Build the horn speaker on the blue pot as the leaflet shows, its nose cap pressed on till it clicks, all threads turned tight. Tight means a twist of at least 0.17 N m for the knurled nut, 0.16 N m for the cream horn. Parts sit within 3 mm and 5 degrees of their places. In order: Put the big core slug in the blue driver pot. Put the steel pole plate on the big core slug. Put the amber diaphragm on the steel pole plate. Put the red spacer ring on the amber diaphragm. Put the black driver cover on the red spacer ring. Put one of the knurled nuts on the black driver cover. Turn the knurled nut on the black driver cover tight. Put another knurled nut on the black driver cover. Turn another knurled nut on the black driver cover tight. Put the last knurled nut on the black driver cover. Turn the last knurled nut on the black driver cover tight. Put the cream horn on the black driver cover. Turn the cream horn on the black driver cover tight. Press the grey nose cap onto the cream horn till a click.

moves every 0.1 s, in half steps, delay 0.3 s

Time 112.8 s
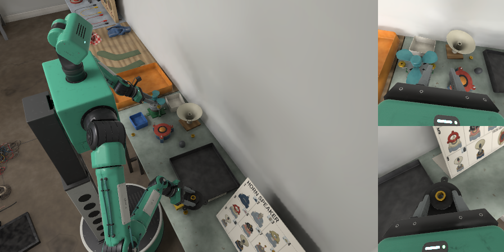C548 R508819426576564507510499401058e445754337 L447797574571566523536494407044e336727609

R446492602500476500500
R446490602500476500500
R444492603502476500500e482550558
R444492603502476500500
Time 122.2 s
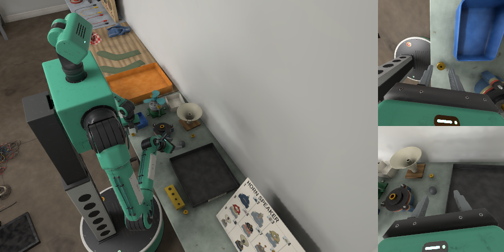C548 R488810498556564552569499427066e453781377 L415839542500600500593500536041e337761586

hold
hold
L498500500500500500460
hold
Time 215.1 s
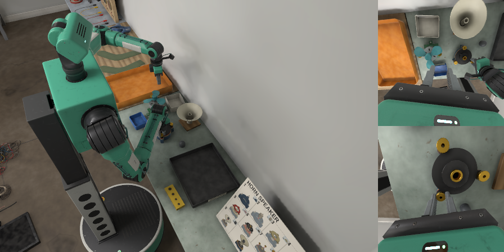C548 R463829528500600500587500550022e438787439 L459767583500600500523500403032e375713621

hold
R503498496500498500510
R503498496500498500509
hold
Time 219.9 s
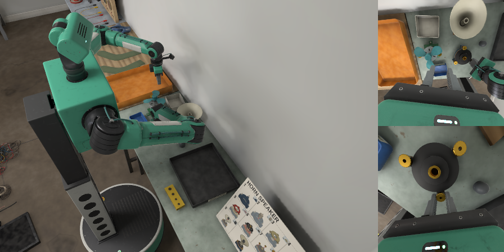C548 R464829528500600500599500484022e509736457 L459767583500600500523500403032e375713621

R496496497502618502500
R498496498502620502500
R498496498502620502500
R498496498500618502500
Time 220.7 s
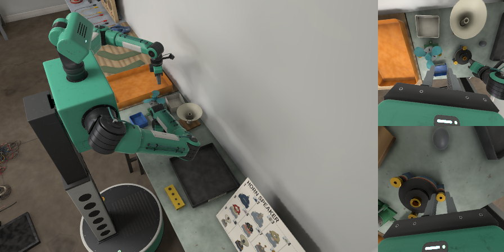C548 R463829528500600500477500403022e501754446 L459767583500600500523500403032e375713621

R499494496500618502500
R499494494500618502500
R499494494500620502500e458542482
R499494494500616502500
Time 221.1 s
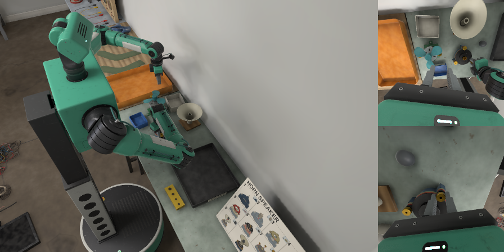C548 R464829528501600500413500451022e493763441 L459767583500600500523500403032e375713621

R497494494500616502500
R497494494500618502500
R497494496500618502500
R497494496500618502500e438532494
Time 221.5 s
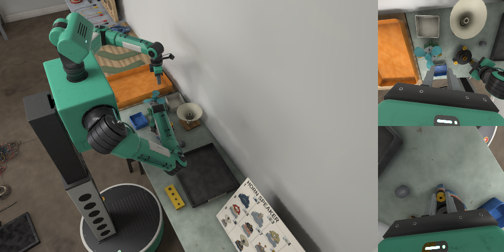C548 R464829528501600500406501533022e484772438 L459767583500600500523500403032e375713621

R497492496502618502500
R497492496502618502500
R496492497502618502500
R496492497502618502500e424524508
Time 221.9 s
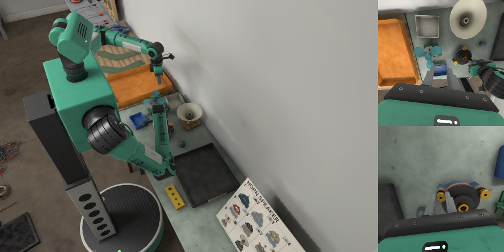C548 R464830528501600499461501592022e470780436 L459767583500600500523500403032e375713621

R496492497502618502500e424520510
R498492498502608502500e428514512
R498492500502570502500e452508512
R498492500
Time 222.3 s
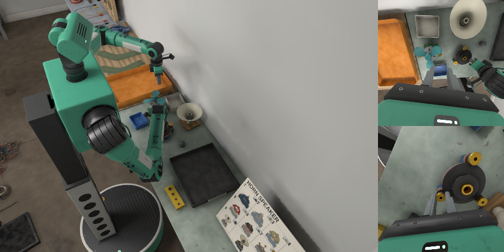C548 R464830527500600499543500590022e454785436 L459767583500600500523500403032e375713621

R498492500500506500500
hold
hold
R498492500502498500510
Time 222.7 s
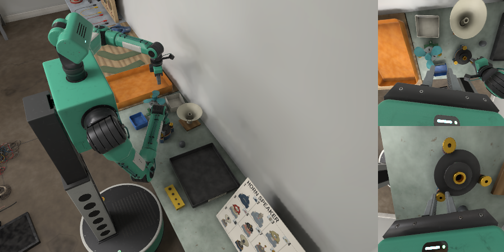C548 R464830527500600499569500573022e448786437 L459767583500600500523500403032e375713621

R498492500502498500509
hold
hold
R501500496500492500500
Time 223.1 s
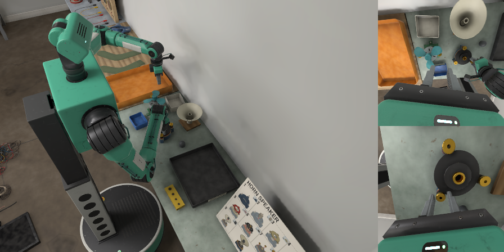C548 R463829528500600500568500573032e448786437 L459767583500600500523500403032e375713621

R500500498500454500500
R498498498500412500500
R499498496500388498500e581480495
R499498496500384498500
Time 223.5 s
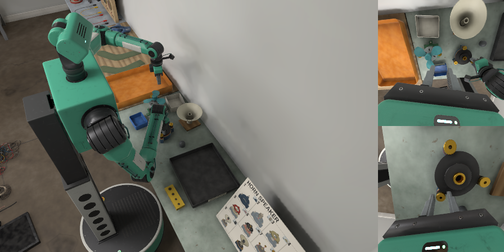C548 R463829528500600500559500581031e450786437 L459767583500600500523500403032e375713621

R499498496500386500500
R496498497500382500500
R498500498500384500500e576464508
R498498498500382500500
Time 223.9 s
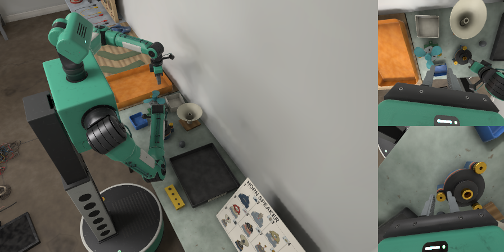C548 R463829527500600500481500598031e466782435 L459767583500600500523500403032e375713621

R501498496500384500500
R499498496500384500500
R499498496500384500500
R498498498500384500500
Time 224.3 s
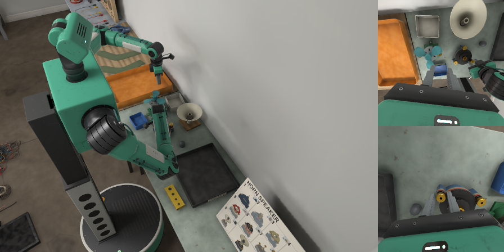C548 R463829527500600500415500552031e481774437 L459767583500600500523500403032e375713621

R498498498500384500500
R500498498500382498500e549450525
R500498498500384498500
R500498498500384500500
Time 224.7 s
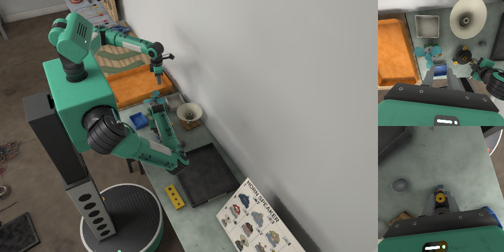C548 R463829527500600500404500472031e492766440 L459767583500600500523500403032e375713621

R498498498500386500500
R498498498500384500500
R498498498500384500500
R498498498500384500500
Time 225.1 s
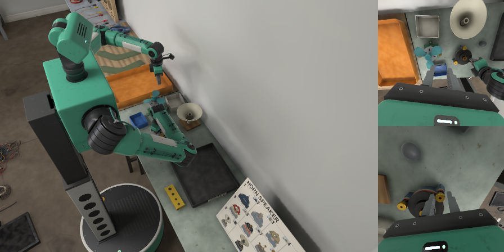C548 R464829527500600500456500410031e500756445 L459767583500600500523500403032e375713621

R498498498500384498500
R499498496500382498500
R499498496500384500500
R499498496500384500500
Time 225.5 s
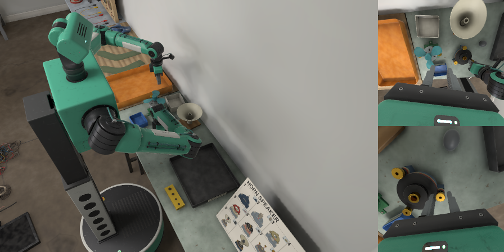C548 R463829527500600500538500407031e505747450 L459767583500600500523500403032e375713621

R498498498500384500500
R498498498500384500500
R500498498500384500500e510452532
R501498496500390500500
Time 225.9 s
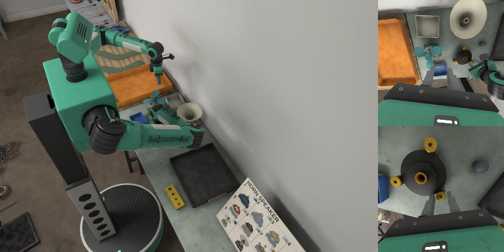C548 R463829527500600500594500465031e508738455 L459767583500600500523500403032e375713621

R500498498500428500500
R499500496500472500469
hold
R495498495
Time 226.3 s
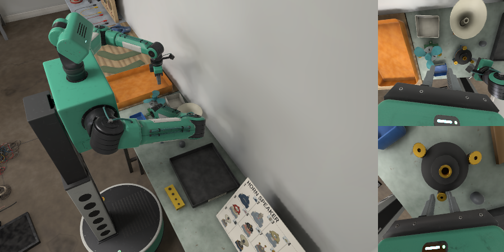C548 R464829527500600500594500535031e510730461 L459767583500600500523500403032e375713621

hold
R495498495500510500500
R495498495500548502500
R495498495500590502500
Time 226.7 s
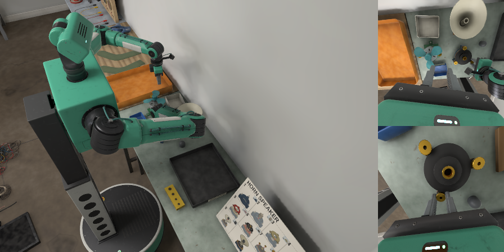C548 R464829528500600500593500537023e510730461 L459767583500600500523500403032e375713621

R494498497500612502500
R496498497500618502500
R496498497500620502500
R496498497502620502500
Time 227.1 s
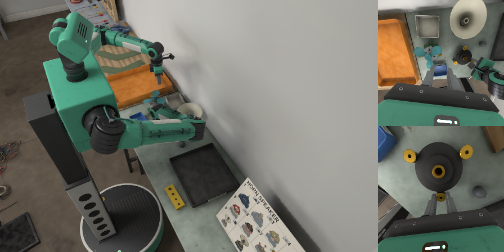C548 R464829528500600500599500487023e509735457 L459767583500600500523500403032e375713621

R498496498502620502500e485542474
R498496498500620502500
R499496496500620502500
R499496496502618500500
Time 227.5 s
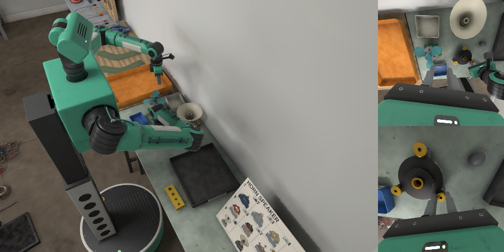C548 R463829528500600500557500418023e506744452 L459767583500600500523500403032e375713621

R499496496502618500500
R499496496500618502500
R499496496500618502500e471542478
R499494496500620502500
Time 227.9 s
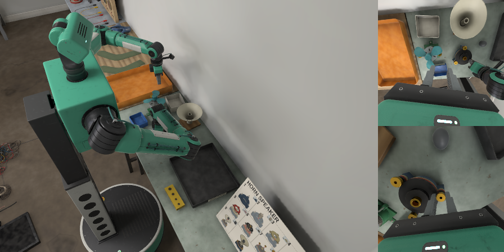C548 R463829528501600500476500403022e501754446 L459767583500600500523500403032e375713621

R499494494500618502500
R499494494500616502500
R499494494500618500500
R499494494500618500500
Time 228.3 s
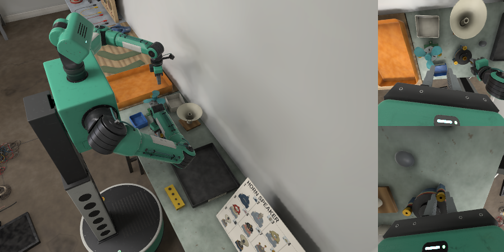C548 R463829528500600500412500453022e494763441 L459767583500600500523500403032e375713621

R499494494500618502500e449538487
R499494496500618502500
R499494496500618502500
R497494496500618502500
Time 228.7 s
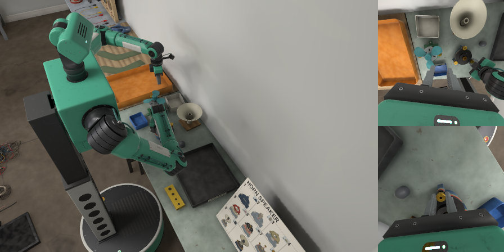C548 R464829528501600500406501533022e484772437 L459767583500600500523500403032e375713621

R497494496502620502500e434534495
R497492496502620502500
R497492496502618502500
R498492498502610502500
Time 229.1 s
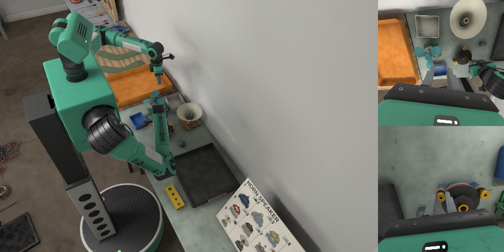C548 R464830527501600500462501592022e471780435 L459767583500600500523500403032e375713621

R498492498500570502500e457512506
R498492498500530502500
hold
hold
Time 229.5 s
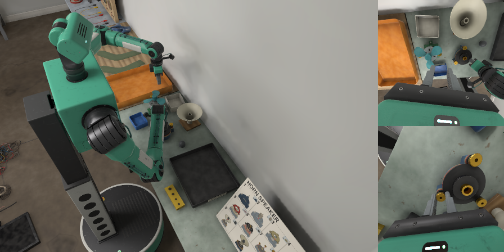C548 R464830527500600499531501595022e458785435 L459767583500600500523500403032e375713621

R498492498502500500510
R498492498502500500509
hold
hold
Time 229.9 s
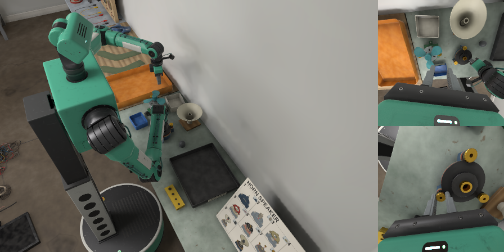C548 R464830527500600500533500594024e457785435 L459767583500600500523500403032e375713621

R501500496498494500500
R500500498500458498500
R498500498500418498500
R498500498500396500500
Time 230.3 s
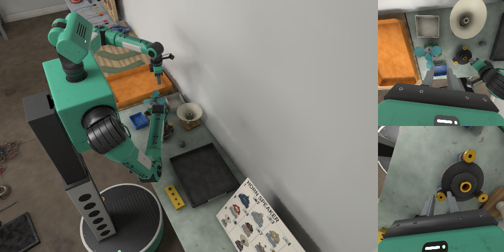C548 R463829527500600500532500595031e458784436 L459767583500600500523500403032e375713621

R498498498500392500500e574468504
R501498496500392500500
R498498498500392500500
R498500498500392500500
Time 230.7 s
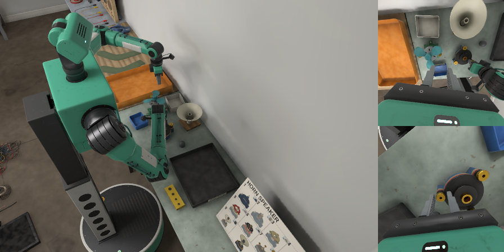C548 R463829527500600500466500594031e470780435 L459767583500600500523500403032e375713621

R498498498500392500500
R499498496500392500500
R498498498500390500500e556456518
R498498498500392500500
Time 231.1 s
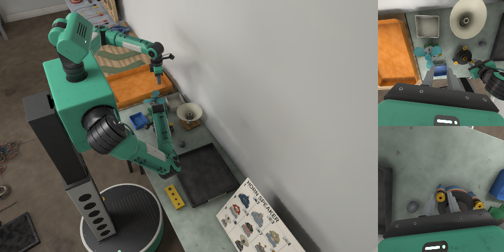C548 R463829527500600500410500544031e482773437 L459767583500600500523500403032e375713621

R500498498500392500500
R499498496500394500500
R499498496500392498500
R498498498500392498500
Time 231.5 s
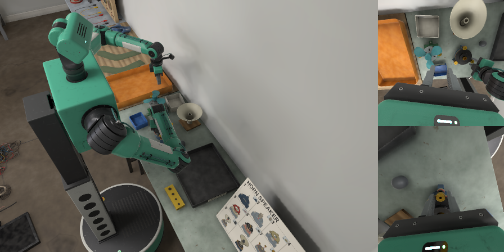C548 R463829527500600500405500467031e493764441 L459767583500600500523500403032e375713621

R498498498500392500500
R498498498500392500500
R498498498500392500500
R498498498500392500500
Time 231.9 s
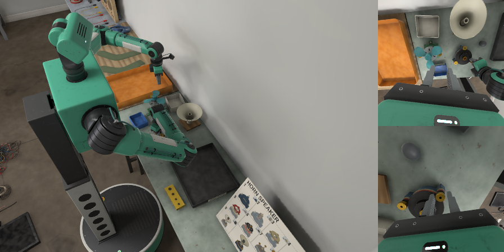C548 R463829527500600500455500410031e500756445 L459767583500600500523500403032e375713621

R498498498500392500500
R499498496500392500500e520454529
R501498496500392500500
R500498498500390500500
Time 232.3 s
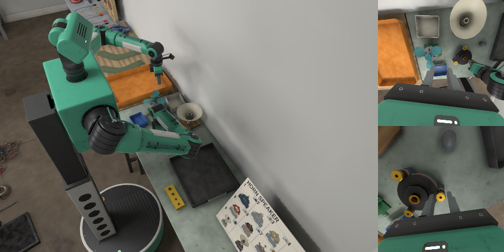C548 R463829527500600500531500405031e505747450 L459767583500600500523500403032e375713621

R498498498500392500500
R498498498500392500500
R501498496500392500500
R499498496500392500500
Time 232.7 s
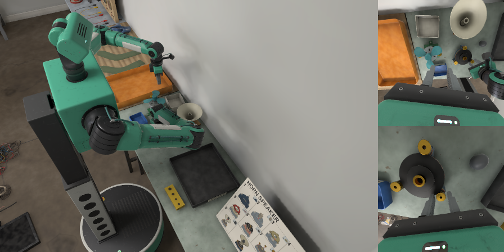C548 R463829527500600500589500454031e508738455 L459767583500600500523500403032e375713621

R498498498502400500500
R498498498502434500500
R499498496500474500500
hold
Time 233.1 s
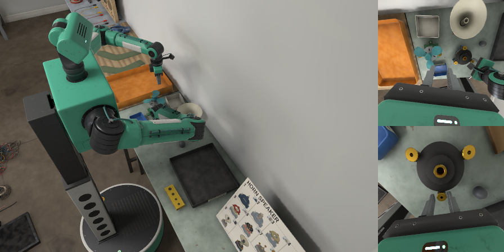C548 R463829527500600500596500528031e510731460 L459767583500600500523500403032e375713621

R500498498
R500498498500502500469
hold
hold
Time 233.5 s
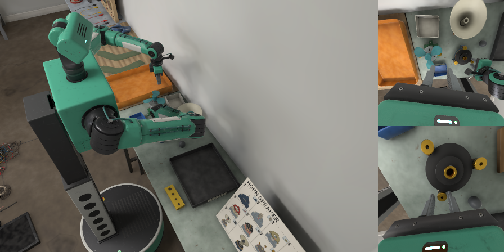C548 R463829527500600500592500539031e510730461 L459767583500600500523500403032e375713621

hold
R496500497500508500500
R496498497500546500500
R496498497500588500500e496528483
